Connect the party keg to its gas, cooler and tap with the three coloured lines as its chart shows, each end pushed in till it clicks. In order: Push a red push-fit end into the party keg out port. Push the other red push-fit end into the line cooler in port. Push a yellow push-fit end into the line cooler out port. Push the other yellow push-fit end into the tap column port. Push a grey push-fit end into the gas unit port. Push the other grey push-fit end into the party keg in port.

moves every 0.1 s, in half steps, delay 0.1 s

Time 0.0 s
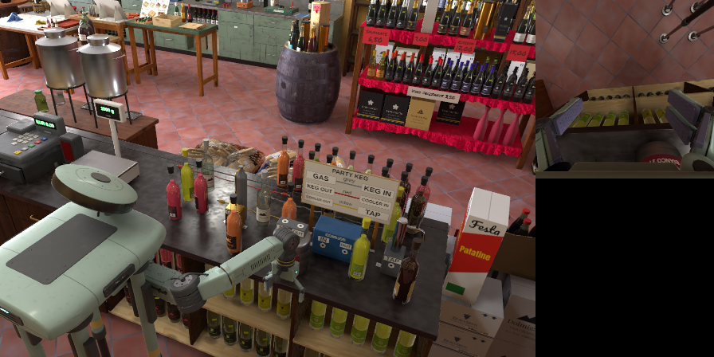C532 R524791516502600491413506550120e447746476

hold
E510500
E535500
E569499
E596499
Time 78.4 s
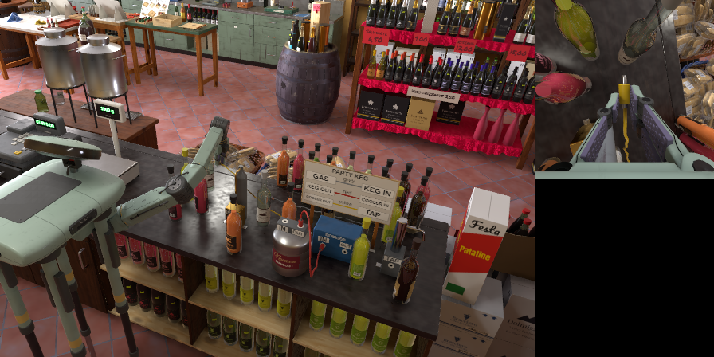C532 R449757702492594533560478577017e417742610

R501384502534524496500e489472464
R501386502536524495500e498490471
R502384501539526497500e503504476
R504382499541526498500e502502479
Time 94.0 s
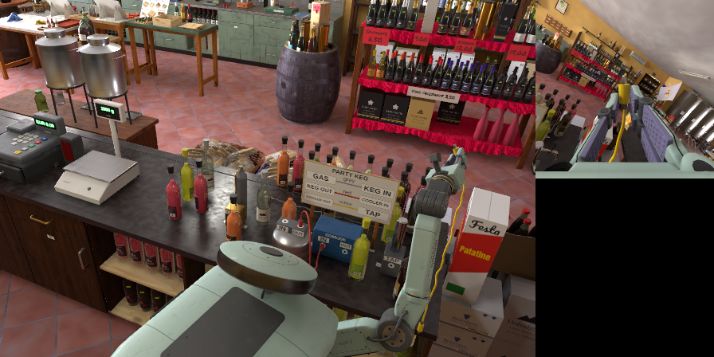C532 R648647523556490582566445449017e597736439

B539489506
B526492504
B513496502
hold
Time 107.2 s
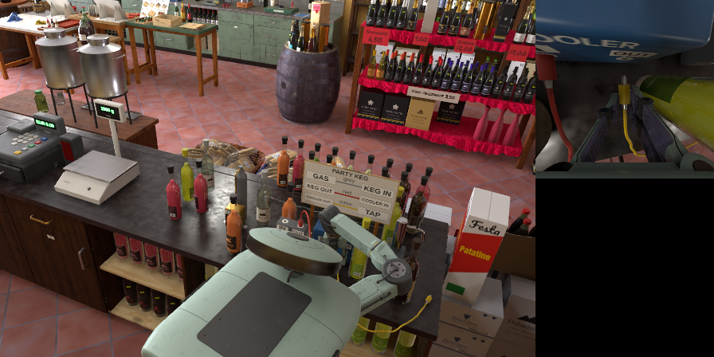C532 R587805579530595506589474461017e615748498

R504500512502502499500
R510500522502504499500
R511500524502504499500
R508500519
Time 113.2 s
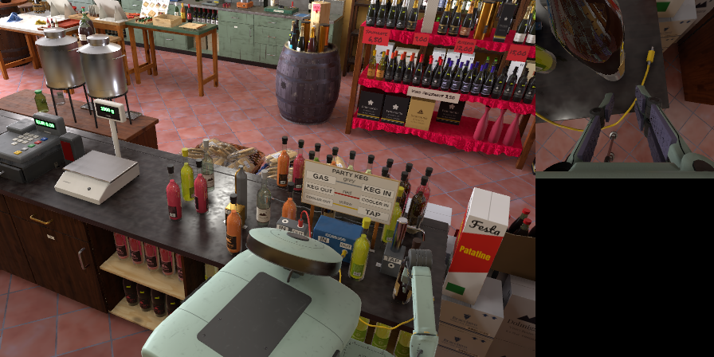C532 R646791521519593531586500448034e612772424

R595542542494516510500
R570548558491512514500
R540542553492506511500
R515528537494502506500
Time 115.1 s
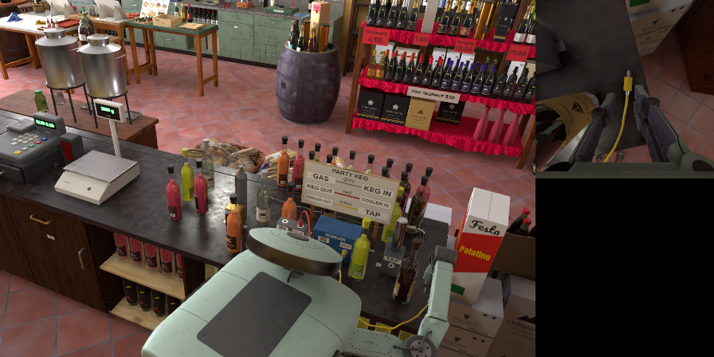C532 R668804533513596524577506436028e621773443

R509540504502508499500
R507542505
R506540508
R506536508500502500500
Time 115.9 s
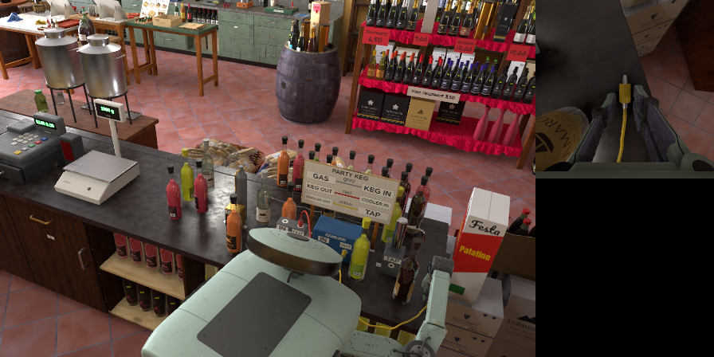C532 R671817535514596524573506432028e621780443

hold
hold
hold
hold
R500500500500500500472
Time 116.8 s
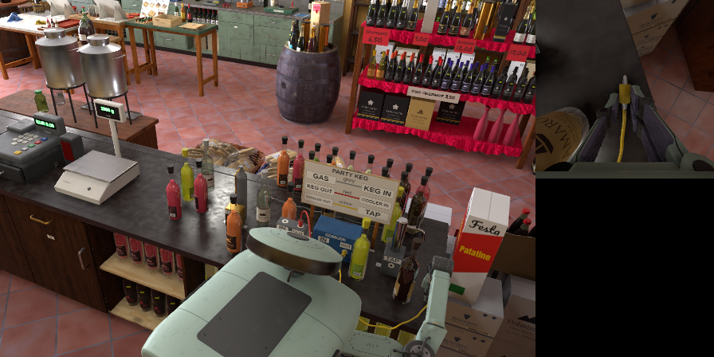C532 R671817536514596524573506432018e621780444

hold
hold
hold
hold
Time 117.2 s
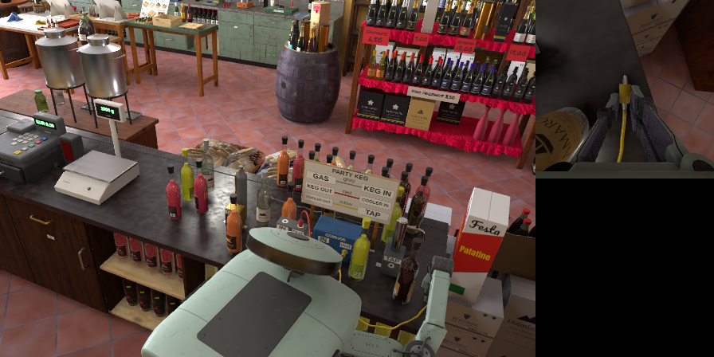C532 R671817535514596524573506432017e621780444

hold
R497494490
R493486479501498497500
R483474464
R473466449502498499500
R460464442
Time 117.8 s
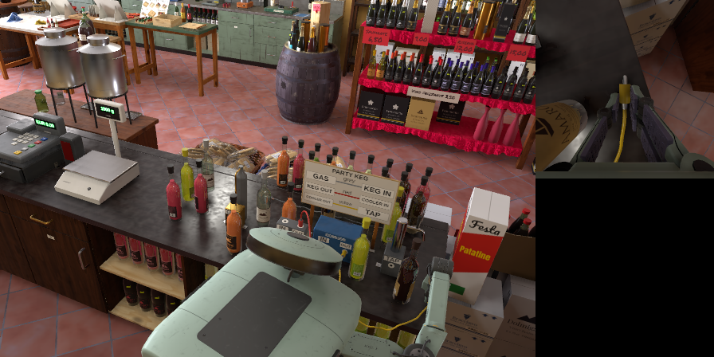C532 R669814531516596524574505433017e620779439

R449468439
R437470443496498505500
R430476449492498506500
R422482460489496506500e480488467
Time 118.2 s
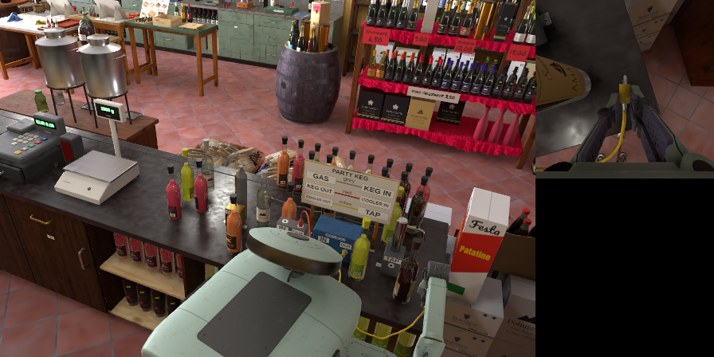C532 R659807519515596525574505433017e614778426

R414486471489494506500e484494475
R413490486488490504500
R410494498488486504500e491462491
R412498518490482503500e496448500
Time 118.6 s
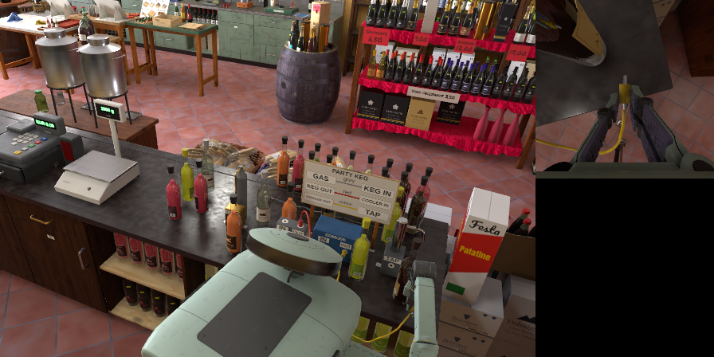C532 R642804513512598518577502436017e610776420

R418500533492480502500e507460517
R425502551496478500500
R440502566502478499500
R458500579504480495500
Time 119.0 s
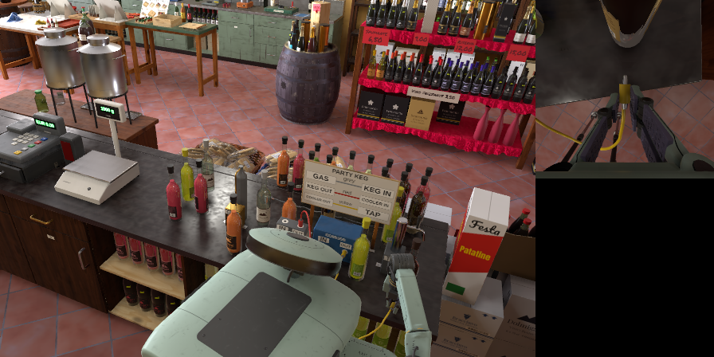C532 R625804519510599514585499447017e611768423

R477500585507484492500
R497500588508488489500
R514500585507490487500
R529500584504494486500
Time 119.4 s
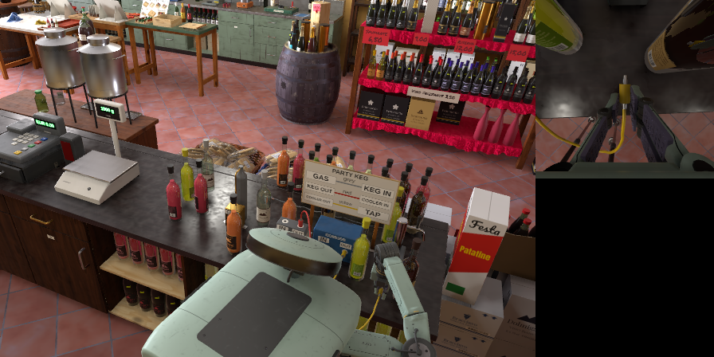C532 R619804536513597519591496458017e617765437

R542500582500496484500
R548502572497498481500
R547502559495500482500
R541500542497502486500
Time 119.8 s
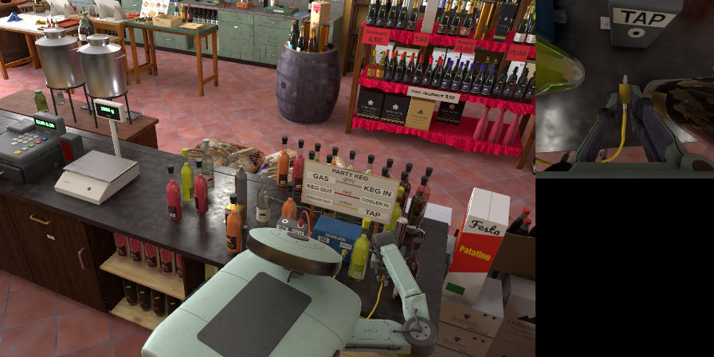C532 R627805553522596519591486462017e621761452

R528500526497502490500
R513498511
R506498503
hold
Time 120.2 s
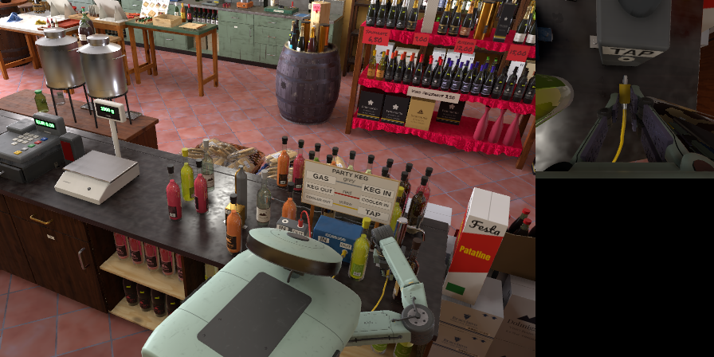C532 R632805559529594517590479461017e622759460

hold
hold
hold
R504500512500498500500
R509500520500496500500
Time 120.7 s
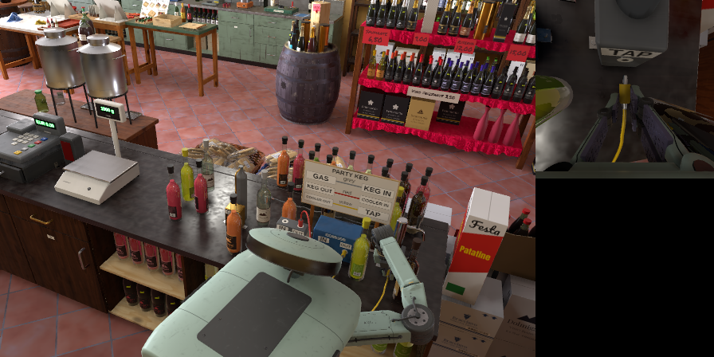C532 R633804559529594517590479461017e622759460

R511500524
R509500518500498500500
R508500514
R505500513
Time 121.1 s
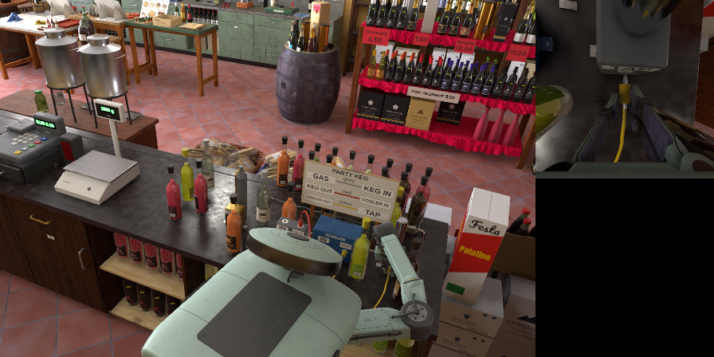C532 R635804564529594517591479463017e622759463

R504500512
R505500509
R504500507
hold
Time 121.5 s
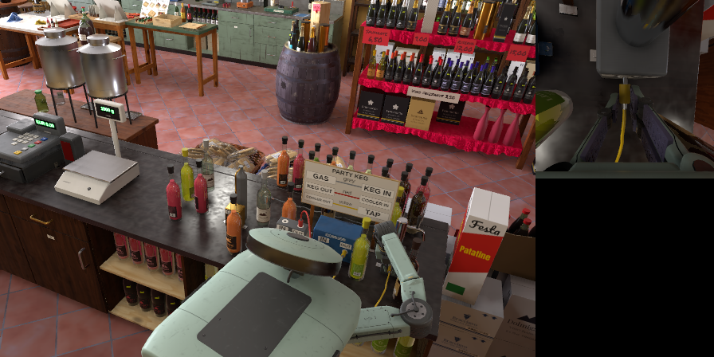C532 R636804566529594517591479463017e622759466

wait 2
R502500508502500499500
R505500513504500498500
R507500517
R507500517504498498500
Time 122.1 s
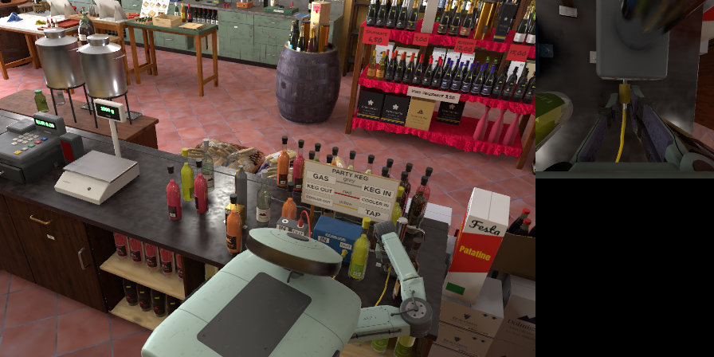C532 R636804566529594517590479463017e623759467

R507500517
R508500519505500497500
hold
R506500511
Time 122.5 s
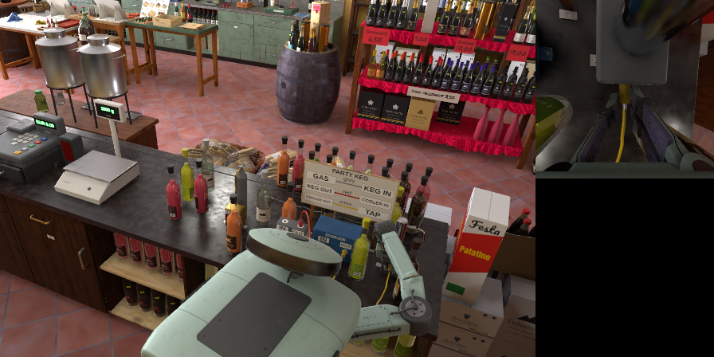C532 R637805568529594517590479463017e623759468

hold
hold
R503500505504498498500
R499500503502500499500
R497500499500500500500
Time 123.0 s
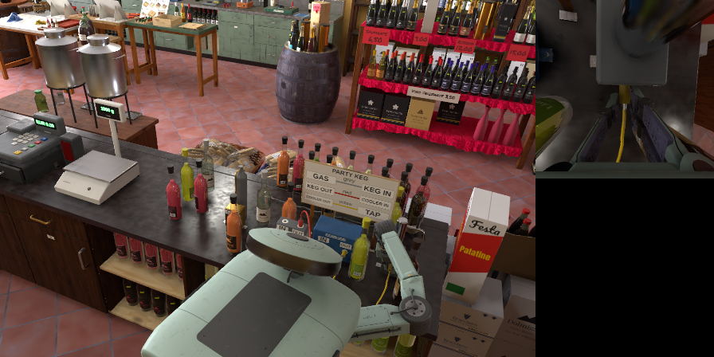C532 R637805568529594517591479463017e623759468

R496500497498500501500
hold
hold
R500500500500500500500
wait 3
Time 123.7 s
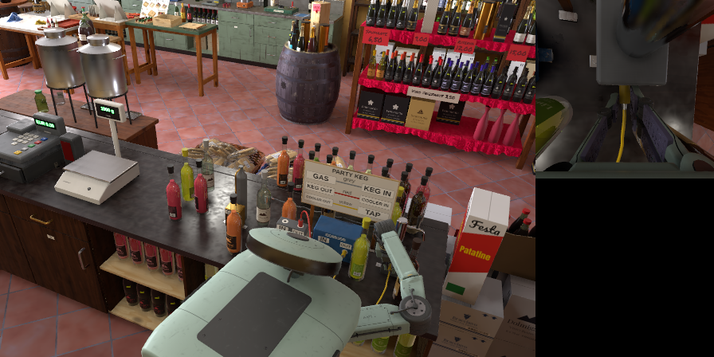C532 R637804568529594517590478463017e623759468

R499500498500500500513
hold
hold
hold
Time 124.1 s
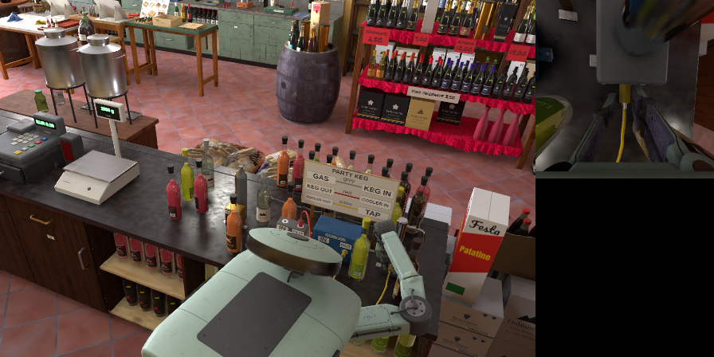C532 R637804568529594517590478463028e623759468

hold
hold
R497486499498498501500
R494470497497494504500
R488440499497478506500
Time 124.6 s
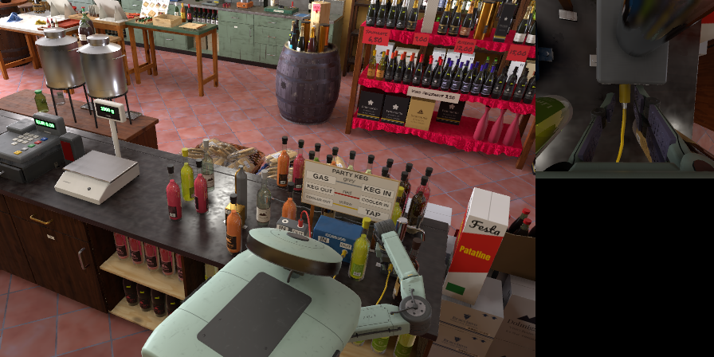C532 R636804568529594517591478463030e622758468

R488420502496460509500
R486412508495442512500
R485416510496428514503
R483426511499420514500
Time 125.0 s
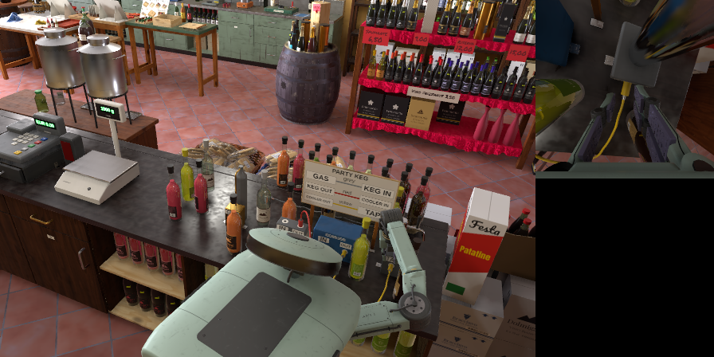C532 R634789568518596520598484489030e621754469

R484434509505420513500
R484438509510420510500
R485440506514420509500
R481442503517422507500e497494515
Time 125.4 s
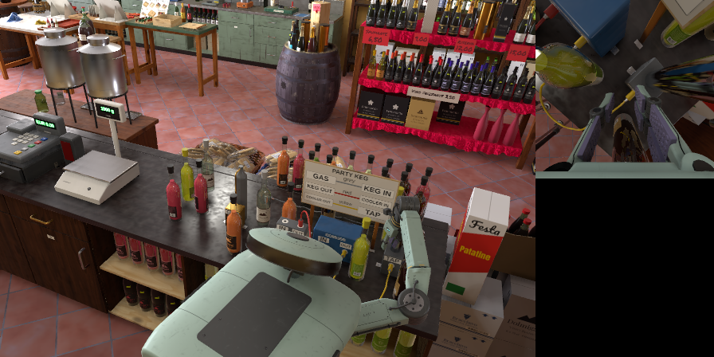C532 R630773570495596527589492546033e621755473

R479440502522420504500e496492514
R477438499528422501500e495486507
R475438495532422501500e497490506
R472432490535426497500e498496505
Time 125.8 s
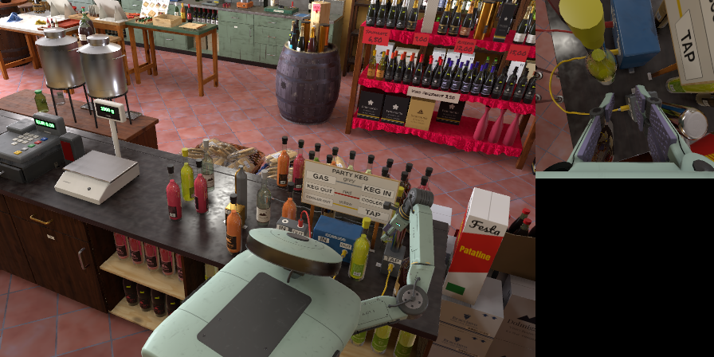C532 R626761570475591533551483585033e621753477

R465428485540428494500e498490496
R457420475543430491500e496484488
R453412466543436486500
R446412459536450483500
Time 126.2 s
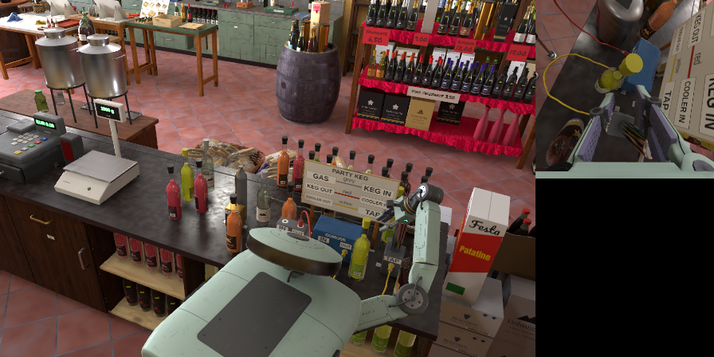C532 R619745567459582540501457590033e620751476

R442414452528462480500
R443418444519478481500
R444422442510490481500
R446430442504502482500
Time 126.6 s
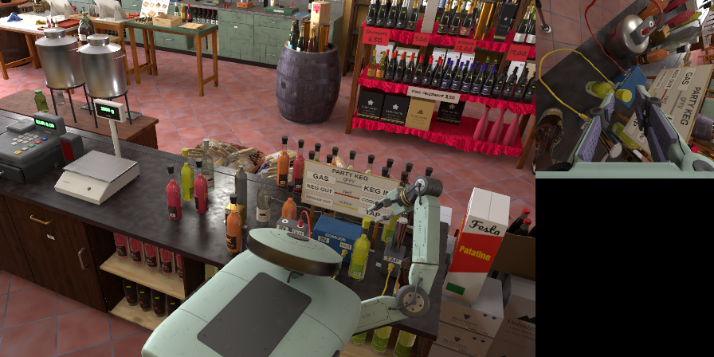C532 R607727557458579545470441575033e619746471

R451440447500510484500
R464456458499510489500
R478472471497508495500
R492488489
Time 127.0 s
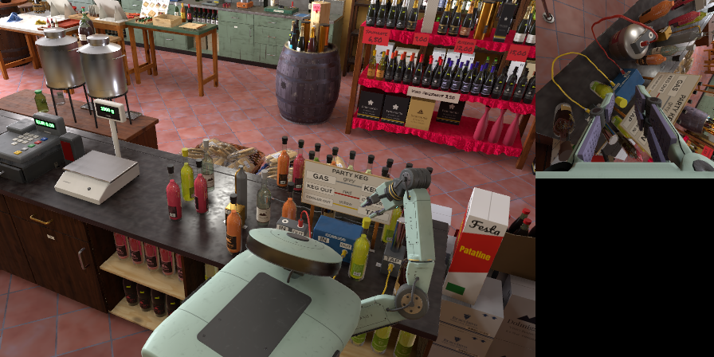C532 R597714546470582548466444575033e614737463

R496496497497502499500
hold
R500502500500500500500
hold
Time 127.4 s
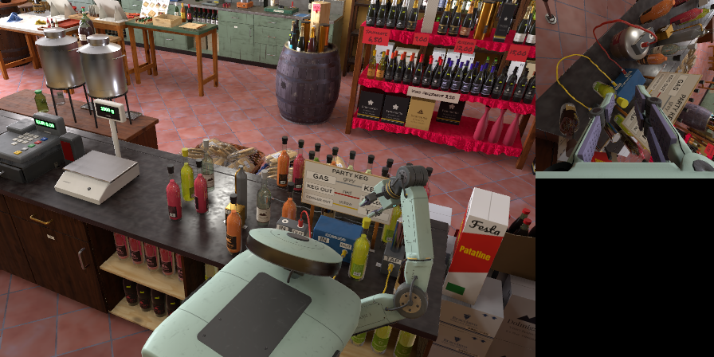C532 R596713544472584547467445577033e613735463

hold
B500502500
B501505500
B501508500
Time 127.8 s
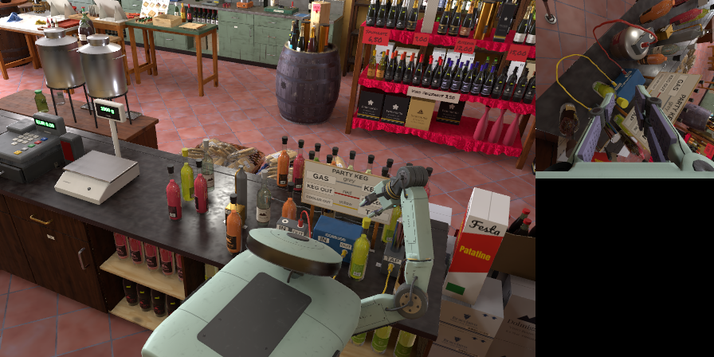C532 R596713544472583548467445577033e613735463

B501511500
B501515500
B501519501
R499500503 B502522501
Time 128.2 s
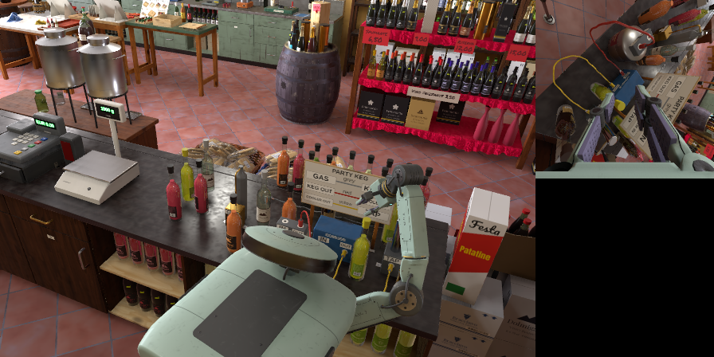C532 R592713547472583548467445577033e609735466

B502525500
B502527500
B502530500
B503533501
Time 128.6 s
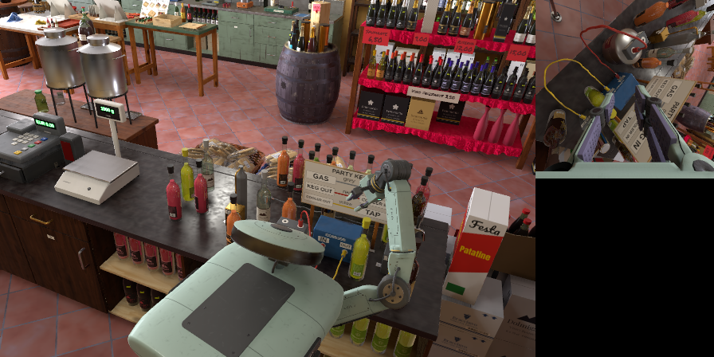C532 R584713554472583547467445577033e601735472

B503535501
B503537501
B503539500
B503541500
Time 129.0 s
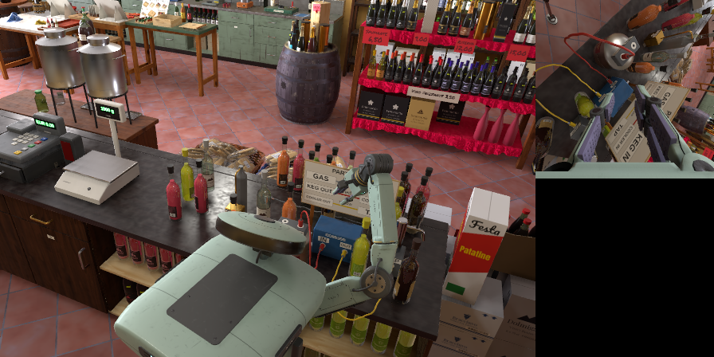C532 R573713564472583547467445577033e590735482

B503543500
B504544501
B504545501
B504545501
